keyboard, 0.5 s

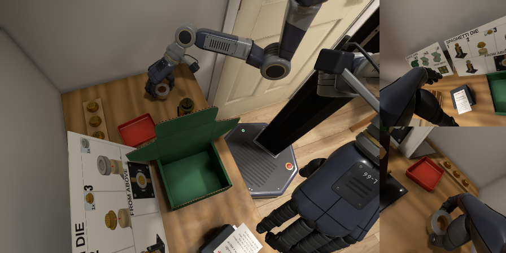R -79 671 480, 1 100 0, -87 1 -49, 51, tips 20 14 125, 23 80 125, 6 80 125, -10 43 56, -22 42 51. L 164 329 36, 0 100 0, 68 0 74, 96, tips 15 12 123, 21 -106 124, 4 -106 125, -13 -107 122, -28 -104 102. Base. Camera 716, 4 90 43, 100 -4 0

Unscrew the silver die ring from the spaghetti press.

R> a1 f26 w3 z5 thumb 0 -32 7 index 1 18 2 middle 0 18 4
